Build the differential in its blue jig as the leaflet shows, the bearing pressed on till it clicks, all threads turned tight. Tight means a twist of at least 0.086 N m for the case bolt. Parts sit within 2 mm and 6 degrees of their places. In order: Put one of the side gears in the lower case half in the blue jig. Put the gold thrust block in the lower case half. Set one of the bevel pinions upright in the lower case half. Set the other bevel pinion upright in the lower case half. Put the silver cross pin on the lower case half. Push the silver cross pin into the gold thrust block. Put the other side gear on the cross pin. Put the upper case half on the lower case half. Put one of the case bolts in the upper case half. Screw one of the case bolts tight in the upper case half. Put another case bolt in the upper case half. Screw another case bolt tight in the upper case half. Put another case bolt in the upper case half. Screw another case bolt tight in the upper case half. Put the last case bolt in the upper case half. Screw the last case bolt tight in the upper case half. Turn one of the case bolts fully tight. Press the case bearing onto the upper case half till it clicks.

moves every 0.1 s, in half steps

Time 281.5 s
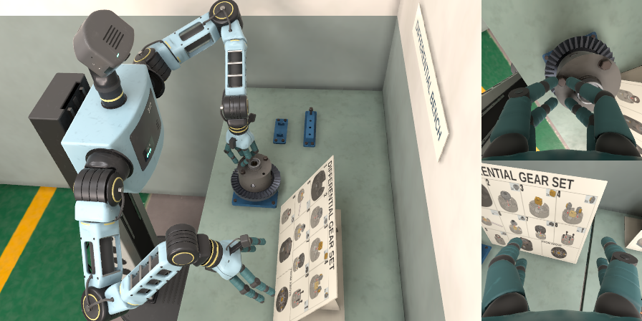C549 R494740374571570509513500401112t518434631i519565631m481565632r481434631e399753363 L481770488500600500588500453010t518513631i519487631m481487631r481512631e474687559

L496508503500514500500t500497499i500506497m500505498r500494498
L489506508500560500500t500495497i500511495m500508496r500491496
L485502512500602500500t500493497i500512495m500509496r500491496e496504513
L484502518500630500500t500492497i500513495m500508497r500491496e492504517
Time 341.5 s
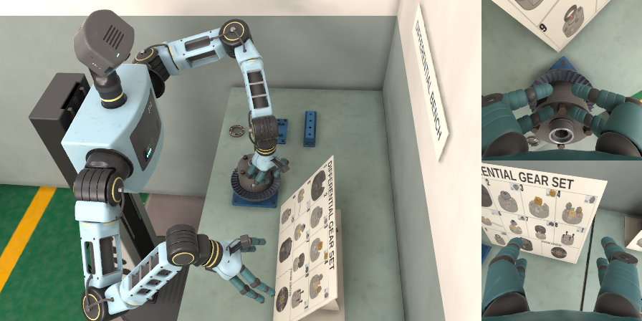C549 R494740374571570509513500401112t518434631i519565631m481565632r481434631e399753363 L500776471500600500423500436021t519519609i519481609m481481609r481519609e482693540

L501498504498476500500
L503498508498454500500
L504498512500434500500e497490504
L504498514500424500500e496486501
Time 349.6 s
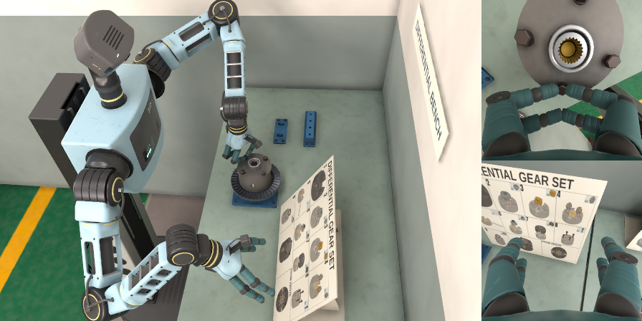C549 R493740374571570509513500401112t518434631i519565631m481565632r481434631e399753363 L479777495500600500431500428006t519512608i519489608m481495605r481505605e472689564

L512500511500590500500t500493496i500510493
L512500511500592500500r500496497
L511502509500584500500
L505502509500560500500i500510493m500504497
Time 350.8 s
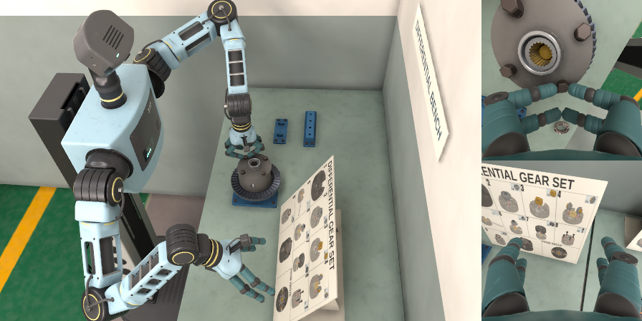C549 R494740374571570509513500401112t518434631i519565631m481565632r481434631e399753363 L482776497500600500401500483013t519515609i519486609m481491606r481509606e471690566

Li500495500m500491502r500509502
Lt500502500m500493502r500507502
Lm500496502r500504502
hold
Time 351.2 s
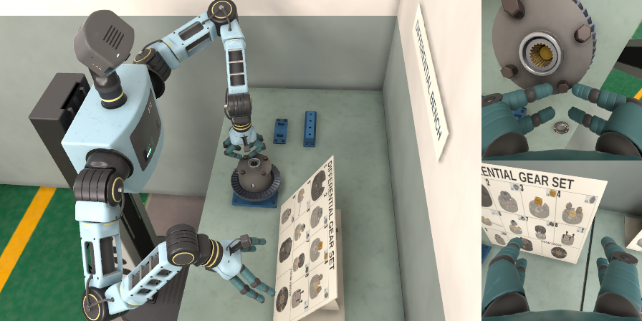C549 R494740374571570509513500401112t518434631i519565631m481565632r481434631e399753363 L482776496500600499401500483022t519519608i519481609m481483608r481517608e471690566

hold
L496498501500486500500i500501500m500501500r500499500e501492494
L494498499500470500500t500498499i500504498m500504498r500496498
L489498495500442500500t500499500i500501500m500501500r500499500
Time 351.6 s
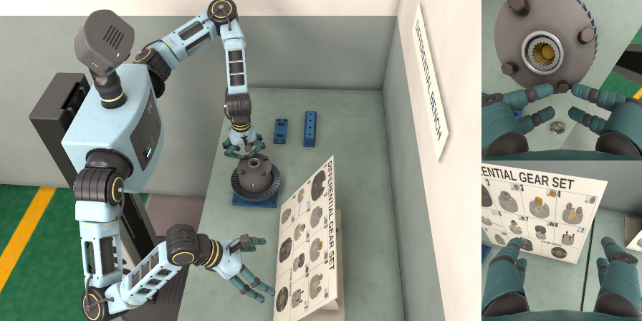C549 R494740374571570509513500401112t518434631i519565631m481565632r481434631e399753363 L482776496500600499403500474019t519518608i519483608m481484608r481516608e471689566

L487498494500420500500t500499501i500500501m500499501r500501501
L485498494500406500500t500500501
L485500494500406500500m500498501
L487504496500426500500e505496489
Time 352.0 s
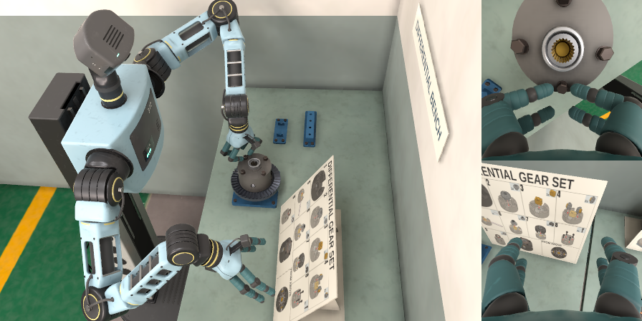C549 R494740374571570509513500401112t518434631i519565631m481565632r481434631e399753363 L480776495500600499427500432019t519518609i519482609m481483609r481517609e472689565

L492508497500450500500t500495500i500505500m500505500r500495500
hold
L496504501500488500500t500495500i500505500m500505500r500495500
Lt500495500i500505500m500505500r500495500
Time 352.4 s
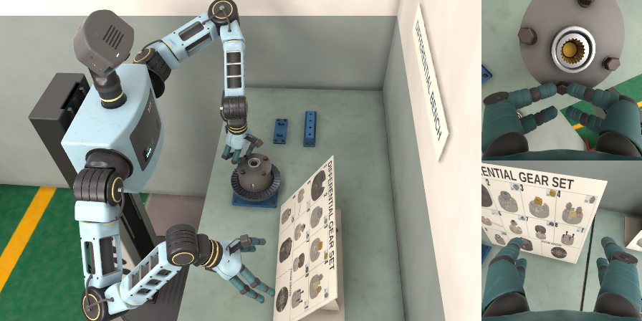C549 R493740374571570509513500401112t518434631i519565631m481565632r481434631e399753363 L479777494500600499439500421010t519513609i519487609m481487609r481513609e472689564

Lt500501500i500500501m500505500r500495500
Li500499500m500505500r500495500
Lm500505500r500495500
Lm500505500r500495500
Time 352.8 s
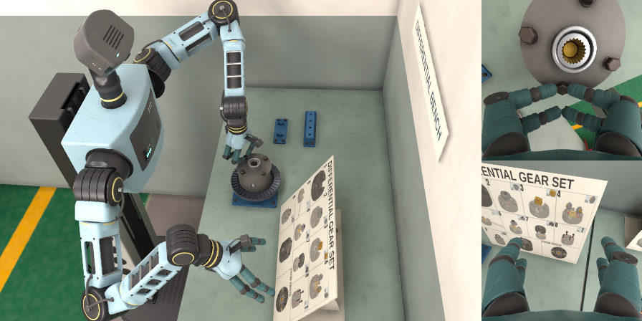C549 R494740374571570509513500401112t518434631i519565631m481565632r481434631e399753363 L479777495500600499439500421011t519514609i519487608m481493609r481507609e472689564

Lt500495497i500508495m500507494r500493494
Lt500489493i500516489m500513487r500487487
Lt500486489i500521482m500518480r500482480
Li500519483m500517482r500484482
L498500500500506500500t500487490i500519483m500517484r500483484
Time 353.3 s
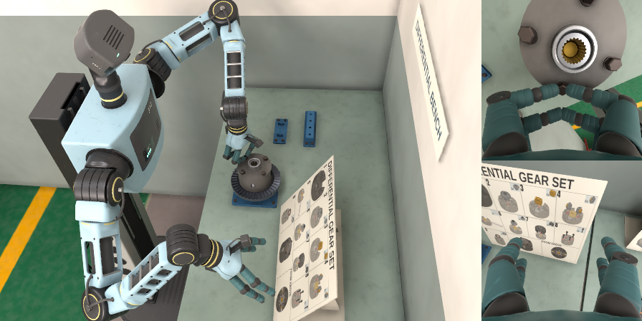C549 R494740374571570509513500401112t518434631i519565631m481565632r481434631e399753363 L479777495500600500439500421006t519512607i519489607m481495606r481505606e472689564

L503500504500528498500
L505500507500556498500
L507500509500578500500
L509500509500590500500
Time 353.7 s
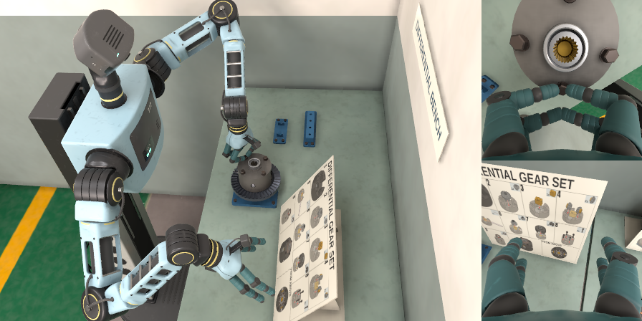C549 R493740374571570509513500401112t518434631i519565631m481565632r481434631e399753363 L480777495500600500423500437006t519512607i519489608m481495607r481505607e472689564

L511500509500590500500
L511500507500584500500e498500502
L505500509502560500500
hold
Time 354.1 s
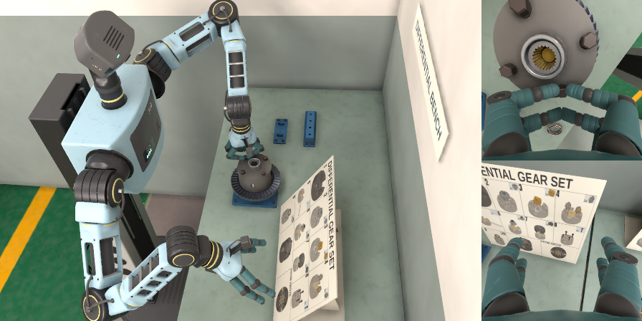C549 R494741373571570509513500401112t518434631i519565631m481565632r481434631e399753363 L482777495500600500403500477006t519512608i519490608m481495607r481505607e472690565

hold
Lt500490492i500515487m500513488r500487488
L497496508498502500500t500496498i500506497m500505497r500495497
L497492508t500501500i500499500m500499500r500501500
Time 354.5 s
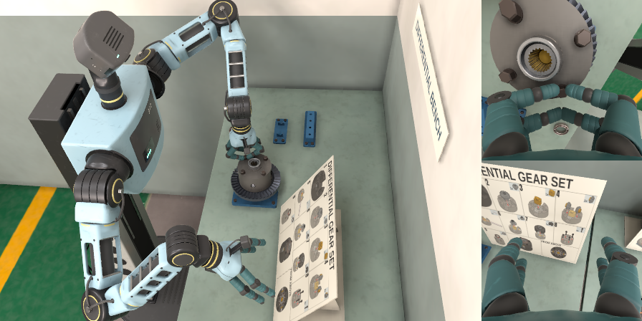C549 R494740373571570509513500401112t518434631i519565631m481565632r481434631e399753363 L482777495500600500401500483006t519512608i519489608m481495607r481505607e472689564

Lt500503500i500497500m500497500r500503500
Lt500505499i500495499m500495499r500505499
Lt500507500i500493499m500490500r500510500
Lt500507501i500493500m500490501r500510501
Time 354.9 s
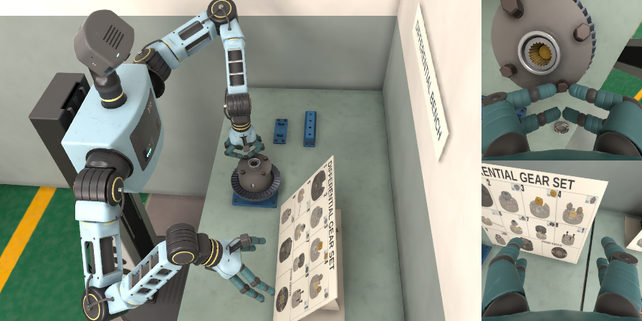C549 R494740374571570509513500401112t518434631i519565631m481565632r481434631e399753363 L482776497500600499401500483016t519517608i519485608m481490607r481510607e471689565

Lt500502501i500497501r500508502
Lt500499501
Lm500498501
hold
Lr500501500
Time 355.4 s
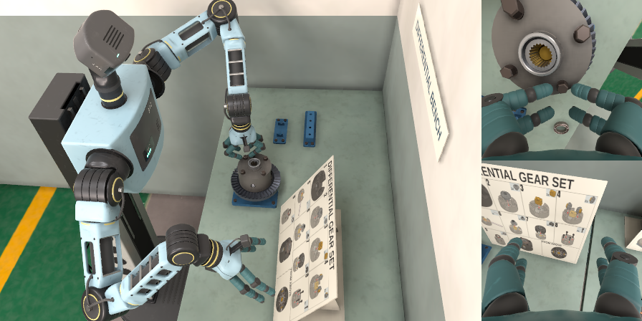C549 R494740374571570509513500401112t518434631i519565631m481565632r481434631e399753363 L482776496500600499401500483021t519519609i519481609m481482609r481518609e471689565

hold
hold
L496498501500488500500
L494498499500472500500
L490498497500444500500
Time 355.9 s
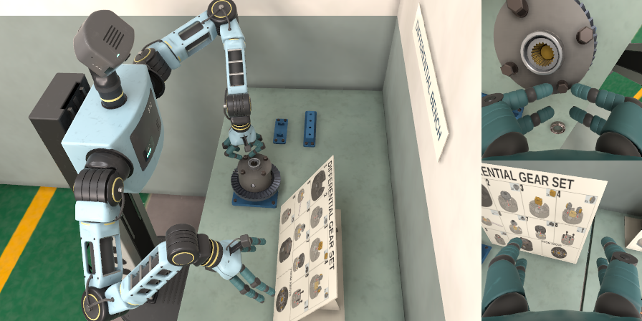C549 R494740374571570509513500401112t518434631i519565631m481565632r481434631e399753363 L482776496500600499403500475021t519519609i519482609m481482609r481518609e471689565

L487498496500420500500
L485498494500408500500e503494494
L487500494500408500500e505492489
L489504495500428500500
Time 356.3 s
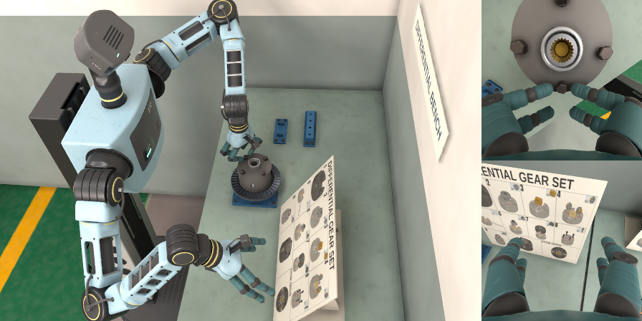C549 R494740374571570509513500401112t518434631i519565631m481565632r481434631e399753363 L480776495500600500425500433021t519519609i519482609m481482609r481518609e472689564

L492508497500452500500t500495500i500505500m500505500r500495500
L494508499500474500500
Lt500495500i500505500m500505500
Lt500495500i500505500m500505500r500495500
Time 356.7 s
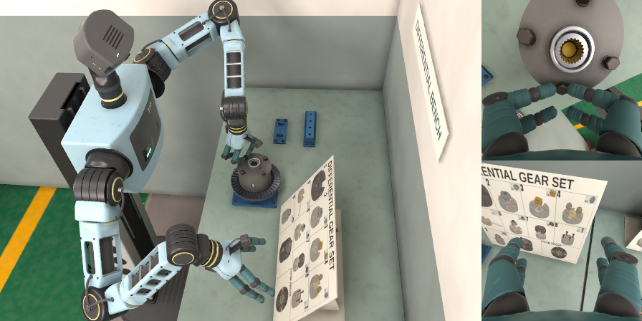C549 R493740374571570509513500401112t518434631i519565631m481565632r481434631e399753363 L479777494500600500437500422011t519513609i519486609m481487609r481514609e472688563

Lt500497500i500505500m500505500r500495500
Lt500501500i500499500m500505500r500495500
Li500499500m500505500r500495500
Lm500505500r500495500
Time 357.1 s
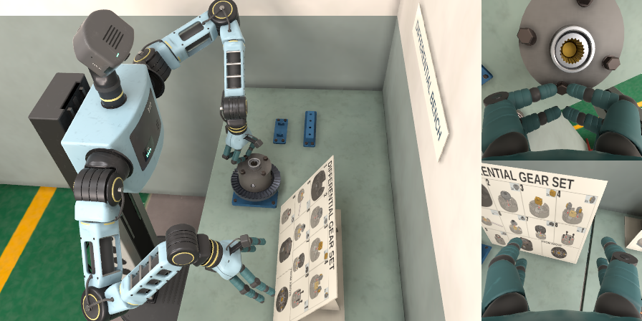C549 R494740374571570509513500401112t518434631i519565631m481565632r481434631e399753363 L479777495500600500437500422010t519513608i519487609m481492609r481508609e472688563

Lm500505500r500495500
Lt500497499i500504498m500503497r500497497
Lt500492495i500513492m500511490r500490490
Lt500487490i500519484m500517482r500483482
Lt500487489i500519482m500517481r500483482
Li500519483m500517483r500483484
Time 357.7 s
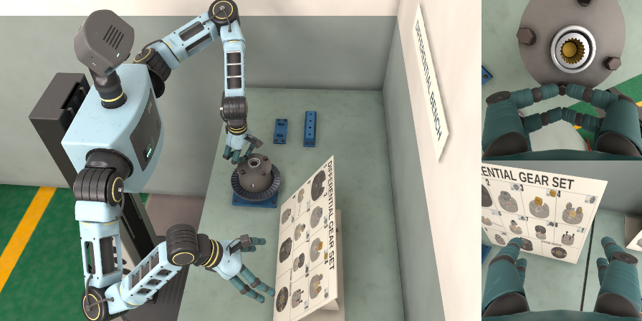C549 R494740374571570509513500401112t518434631i519565631m481565632r481434631e399753363 L479777495500600500437500422006t519512607i519489607m481496607r481505607e472689563

L498500502500506500500t500487490r500483484
L501500504500528500500
L505500507500554500500
L507500509500576500500
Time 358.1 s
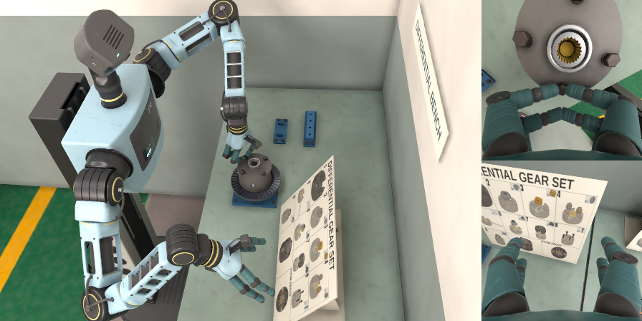C549 R494740374571570509513500401112t518434631i519565631m481565632r481434631e399753363 L480777495500600500429500430006t519511607i519489607m481496607r481505606e472689564

L509500509500586500500
L511500509500588500500
L511500507500582500500e498500502
L505500509500558500500
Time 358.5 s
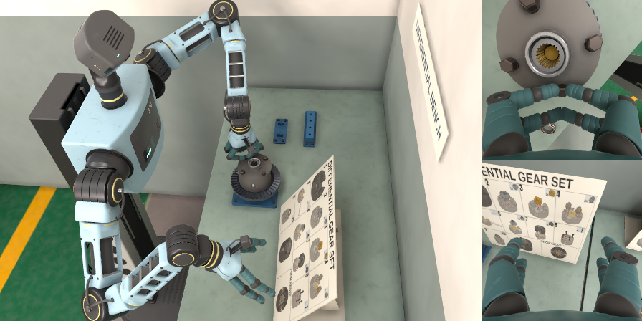C549 R494741373571570509513500401112t518434631i519565631m481565632r481434631e399753363 L482777495500600500405500469006t519512607i519489608m481496607r481505606e472690565

hold
hold
Lt500490493i500515488m500513488r500487489
L497496510t500496498i500505497m500505497r500495497
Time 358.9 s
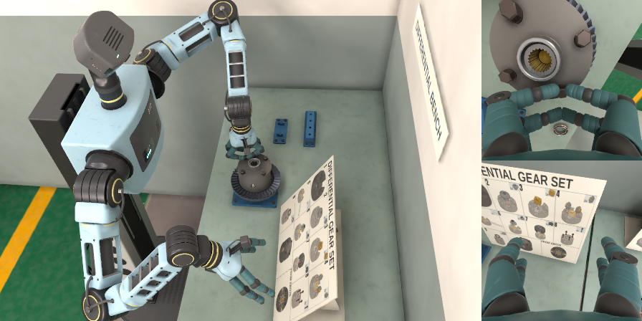C549 R493740373571570509513500401112t518434631i519565631m481565632r481434631e399753363 L482777495500600500402500483006t519511607i519489608m481496607r481505607e472689564

L497492510t500501500i500499500m500499500r500501500
Lt500503500i500497500m500497500r500503500
Lt500505499i500495499m500495499r500505499
Lt500507500i500492500m500489500r500510500
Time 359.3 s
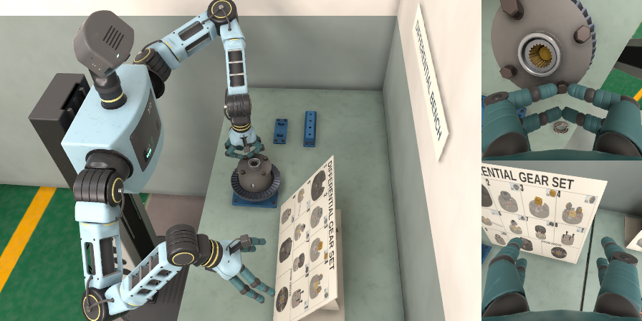C549 R493740374571570509513500401112t518434631i519565631m481565632r481434631e399753363 L482776496500600500402500483012t519515608i519486608m481492608r481508607e471689565

Lt500507501m500490501r500510501
Lt500502501i500497501r500508502
L498498498m500496501
hold
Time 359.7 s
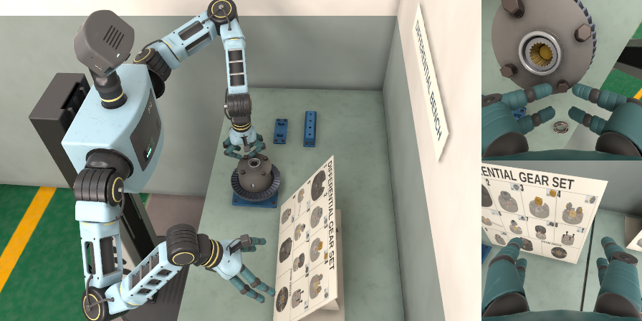C549 R494740374571570509513500401112t518434631i519565631m481565632r481434631e399753363 L482776496500600500402500482022t519519609i519481609m481483608r481517608e471689565

hold
hold
L498484500
L498470498500494500500
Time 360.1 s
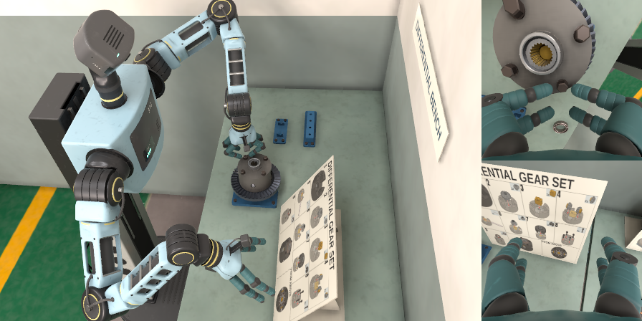C549 R494740374571570509513500401112t518434631i519565631m481565632r481434631e399753363 L482775496500600500402500482021t519519609i519481609m481482609r481518609e471689565

L496468488500468498500
L493474479500440500500m500499500
L492486471500418500500e512484470
L492492467500406500500e515484464
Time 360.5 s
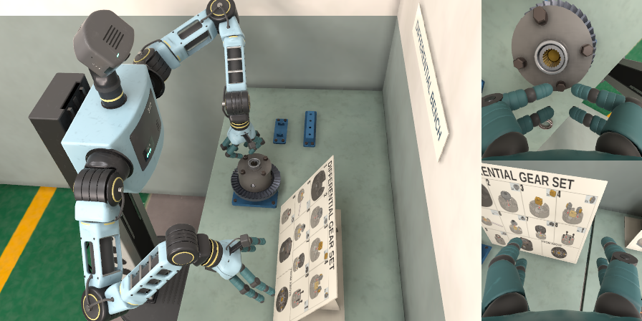C549 R493740374571570509513500401112t518434631i519565631m481565632r481434631e399753363 L481771493500600500412500453021t519519609i519481609m481482609r481518609e472687564

L491498465500400500500e517486461
L491498465500398500500e517490459
L491500465498398500500e515490462
L491500465498398500500
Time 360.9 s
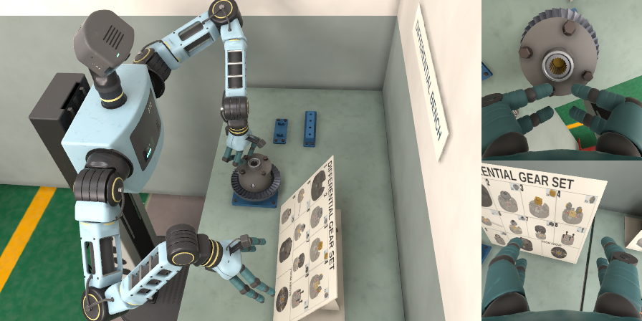C549 R494740374571570509513500401112t518434631i519565631m481565632r481434631e399753363 L480771487500600500450500414021t519519609i519481609m481481609r481518609e474684557

L489500463498400500500
L489498463500400500500
L491498463500398500500
L491498463500398500500
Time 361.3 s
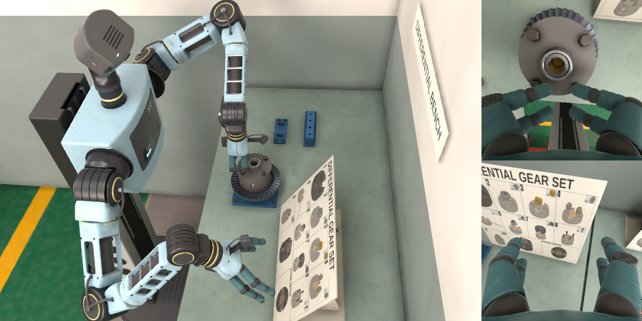C549 R494740374571570509513500401112t518434631i519565631m481565632r481434631e399753363 L479771481500600500503500400021t519519609i519481609m481481609r481518609e476683551

L491500465500398500500e507484459
L491500465500400498500
L492500467500404498500
L492504471498414500500
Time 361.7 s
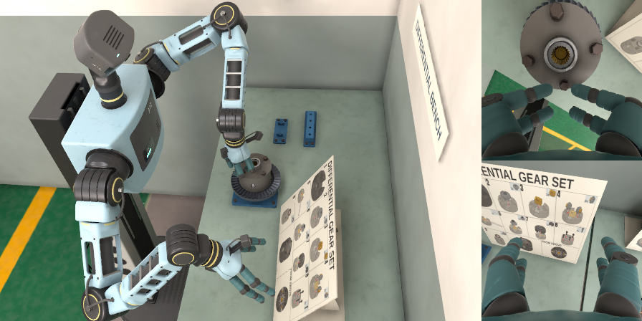C549 R494740374571570509513500401112t518434631i519565631m481565632r481434631e399753363 L478771475500600500554500416021t519519609i519481609m481481609r481518609e477681544

L493514479498438500500
L495522491498464500500
L496520497
L498512500
